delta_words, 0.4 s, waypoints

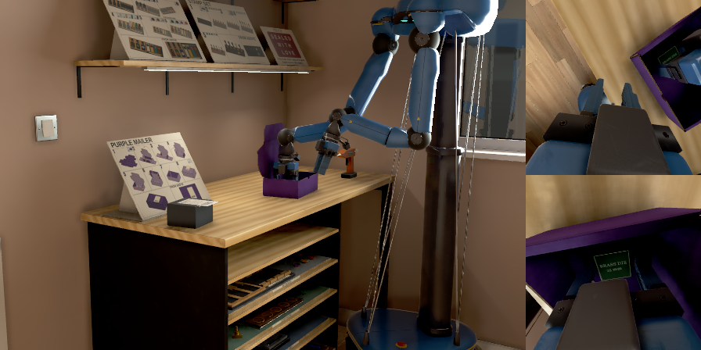R 99 475 2488, 0 100 0, -91 0 41, 72. L 228 373 2375, -32 94 -12, -33 0 94, 36. Base. Camera 493, 0 16 99, 100 -1 0

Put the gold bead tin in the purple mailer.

R right 6 up 72 near 2 tipnear 1 tipleft 8 L right 0 B500500500
